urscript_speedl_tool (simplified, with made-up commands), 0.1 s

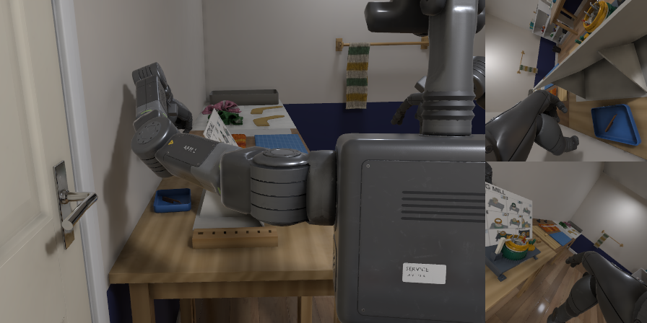R 410 239 1112, -16 94 31, -22 -35 91, 96, tips 15 -12 123, 24 106 124, 6 107 125, -10 40 66, -22 39 60. L -207 277 1291, -31 87 38, -78 -1 -62, 33, tips 15 -14 125, 15 -79 126, 7 -44 74, -10 -40 66, -22 -39 60. Base. Camera 498, -1 26 96, 100 2 0

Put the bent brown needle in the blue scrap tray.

right: speedl(in_tool([0.000, 0.000, 0.000, 0.00, 0.00, 0.00]), a=5)
right: rq_move(0)
right: set_thumb([0.000, 0.000, 0.000])
right: set_index([0.000, 0.000, 0.000])
right: set_middle([0.000, 0.000, 0.000])
right: set_ring([0.000, 0.000, 0.000])
right: set_little([0.000, 0.000, 0.000])
left: speedl(in_tool([-0.058, 0.013, -0.180, 0.04, 0.03, -0.08]), a=5)
left: rq_move(168)
left: set_thumb([0.000, 0.000, 0.000])
left: set_index([0.000, 0.000, 0.000])
left: set_middle([0.000, 0.000, 0.000])
left: set_ring([0.000, 0.000, 0.000])
left: set_little([0.000, 0.000, 0.000])
set_base([0.000, 0.000, 0.00])
